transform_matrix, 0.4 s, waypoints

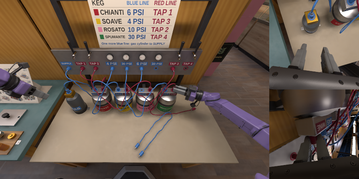R 595 -268 232, 50 86 -12, -87 50 0, 17. L 457 477 329, 31 -15 -94, -42 -91 1, 38. Base. Head 1 48. Camera 129 1 738, 67 1 -74, 1 -100 0
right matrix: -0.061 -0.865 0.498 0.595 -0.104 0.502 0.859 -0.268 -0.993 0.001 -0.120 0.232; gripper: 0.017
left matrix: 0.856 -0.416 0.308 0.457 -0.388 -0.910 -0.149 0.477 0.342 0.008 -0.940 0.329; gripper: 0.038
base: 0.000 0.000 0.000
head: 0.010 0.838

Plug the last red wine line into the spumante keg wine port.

right matrix: -0.062 -0.865 0.498 0.595 -0.104 0.502 0.859 -0.268 -0.993 0.001 -0.121 0.233; gripper: 0.044
left matrix: 0.856 -0.415 0.309 0.457 -0.388 -0.910 -0.149 0.477 0.343 0.008 -0.939 0.329
